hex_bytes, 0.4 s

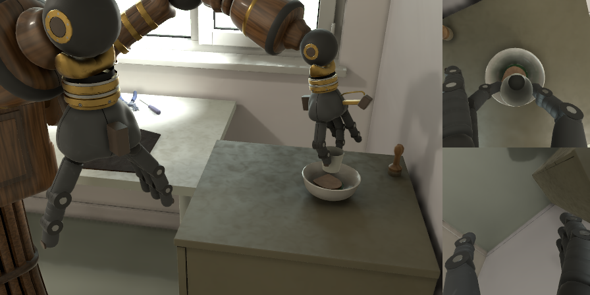R -140 340 483, 0 100 0, 74 0 67, 126, tips 0 -75 145, 23 74 147, 0 74 147, -23 74 147. L 247 490 912, 20 97 -13, -60 2 -80, 40, tips 0 30 144, 23 -89 140, 0 -27 146, -23 -89 140. Camera 598, 0 46 89, 100 0 0

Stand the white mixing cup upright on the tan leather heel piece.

7E981D8058008007EE0008008008008008008008008008008008008007CC7CB8CD8048007F1CD8800800800800800800800800800800800800
